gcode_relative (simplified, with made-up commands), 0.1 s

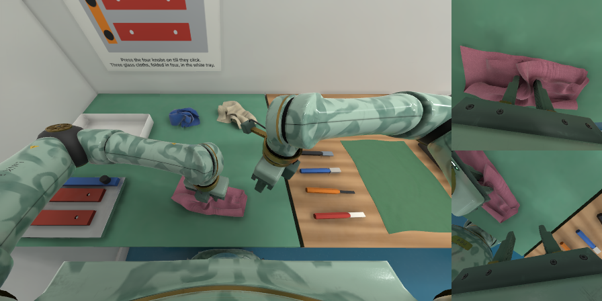R 334 -103 922, 0 1 -100, 82 -57 -1, 50. L 326 50 813, 0 0 -100, -29 -96 0, 31. Base. Head 0 55. Camera 167 0 1292, 57 0 -82, 0 -100 0

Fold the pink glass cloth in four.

T2 G91 G1 X0.4 Y-0.1 Z-0.5 A0.0 B-0.2 C0.0 S27.9
